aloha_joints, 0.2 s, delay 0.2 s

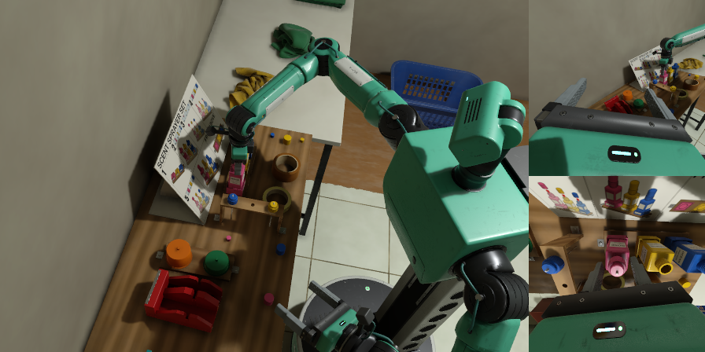R joints 53 78 -64 113 -101 83 46, 476 -451 147, 0 0 -100, -21 -98 0, 50. L joints 26 35 -1 136 -101 64 -29, 497 152 444, 52 -85 -13, -82 -44 -38, 110. Torso joints 719. Camera 766 530 1426, -23 -57 -79, -96 25 9
[0.446, 0.610, -0.022, 2.376, -1.760, 1.108, -0.499, 1.00, 0.923, 1.358, -1.117, 1.966, -1.760, 1.453, 0.801, 0.46, 0.719]

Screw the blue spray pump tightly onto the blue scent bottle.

[0.446, 0.610, -0.021, 2.377, -1.759, 1.108, -0.499, 1.00, 0.951, 1.366, -1.094, 1.981, -1.732, 1.497, 0.789, 0.46, 0.719]
